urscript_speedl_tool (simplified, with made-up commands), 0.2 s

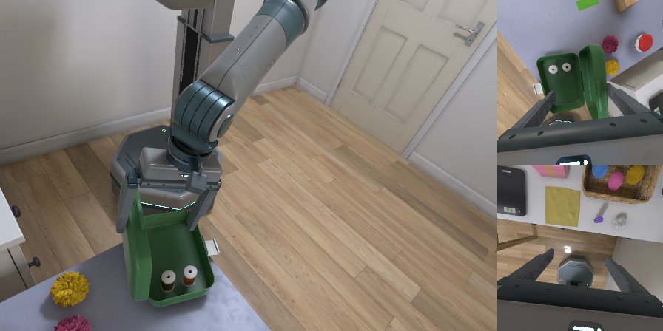R -652 267 806, 0 100 0, -67 0 74, 128. L -60 513 377, -21 98 -8, -91 -22 -36, 125. Camera 666, 15 65 74, 98 -22 0

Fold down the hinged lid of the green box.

right: speedl(in_tool([0.001, -0.002, 0.000, 0.00, 0.00, 0.00]), a=5)
right: rq_move(0)
left: speedl(in_tool([0.007, -0.139, 0.021, -0.19, 0.00, 0.00]), a=5)
left: rq_move(6)
